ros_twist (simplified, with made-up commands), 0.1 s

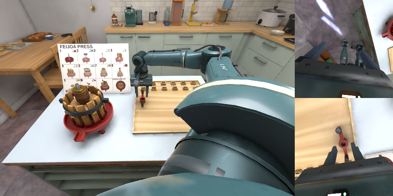R 457 -460 62, 0 0 -100, 75 66 0, 44. L 413 225 341, 0 0 -100, 0 -100 0, 110. Base. Head -50 41. Camera 84 -64 511, 49 -58 -66, -76 -65 0

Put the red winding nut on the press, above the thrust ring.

right_twist: {linear: {x: -0.003, y: -0.002, z: -0.053}, angular: {x: 0.00, y: 0.00, z: 0.00}}
right_gripper: {position: 0.044}
left_twist: {linear: {x: 0.000, y: 0.000, z: 0.000}, angular: {x: 0.00, y: 0.00, z: 0.00}}
left_gripper: {position: 0.110}
cmd_vel: {linear: {x: 0.000, y: 0.000}, angular: {z: 0.00}}
head: {pan: 0.00, tilt: 0.00}
